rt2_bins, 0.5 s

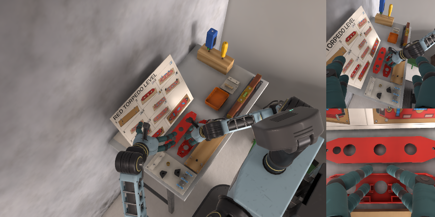R 407 -129 827, 49 0 -87, -1 -100 -1, 21, tips 19 -20 129, 19 17 129, -19 27 131, -19 -27 131. L 435 83 1181, 17 -76 -63, -96 -28 9, 112, tips 19 66 131, 19 -66 131, -19 -66 131, -19 66 131. Base. Camera 115 412 2204, 31 -37 -88, -80 -60 -3

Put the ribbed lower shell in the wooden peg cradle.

0 118 128 156 130 129 128 174 128 118 131 128 143 133 128 141 133 128 114 133 128 128 128 128 128 128 0 128 128 128 128 128 128 128 128 128 128 128 128 128 128 128
